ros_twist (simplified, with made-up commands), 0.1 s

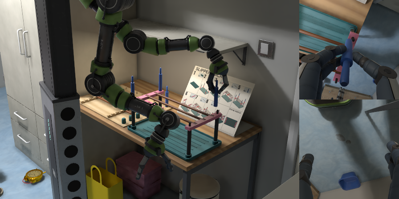R 152 -408 79, 0 0 -100, 100 0 0, 126, tips 0 -75 146, 12 74 147, -12 74 147. L 593 -216 298, -1 1 -100, 50 -87 -2, 8, tips 0 12 145, 12 -13 146, -12 -12 146. Base. Camera -502 -1652 1007, 42 82 -39, 89 -45 0

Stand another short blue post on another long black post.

right_twist: {linear: {x: 0.000, y: 0.000, z: 0.000}, angular: {x: 0.00, y: 0.00, z: 0.00}}
right_gripper: {position: 0.126}
right_thumb: {thumb_x: 0.000, thumb_y: 0.000, thumb_z: 0.000}
right_index: {index_x: 0.000, index_y: 0.000, index_z: 0.000}
right_middle: {middle_x: 0.000, middle_y: 0.000, middle_z: 0.000}
left_twist: {linear: {x: 0.007, y: -0.021, z: -0.054}, angular: {x: 0.13, y: 0.05, z: 0.04}}
left_gripper: {position: 0.000}
left_thumb: {thumb_x: 0.000, thumb_y: 0.000, thumb_z: 0.000}
left_index: {index_x: 0.000, index_y: 0.000, index_z: 0.000}
left_middle: {middle_x: 0.000, middle_y: 0.000, middle_z: 0.000}
cmd_vel: {linear: {x: 0.000, y: 0.000}, angular: {z: 0.00}}
